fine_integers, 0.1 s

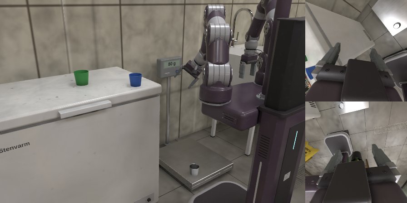R 289 -347 867, -1 1 -100, 0 -100 -1, 94. L 486 -17 837, 56 21 -81, -65 -49 -58, 94. Camera -623 989 1284, 76 -54 -36, -58 -82 0
28912,-34696,86652,-31328,-22,94,9400,48614,-1691,83725,-23030,12256,-5683,9373

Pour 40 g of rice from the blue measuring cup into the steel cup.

28899,-34690,86679,-31345,-21,86,9400,48687,1053,85603,-21470,13484,-5158,9400
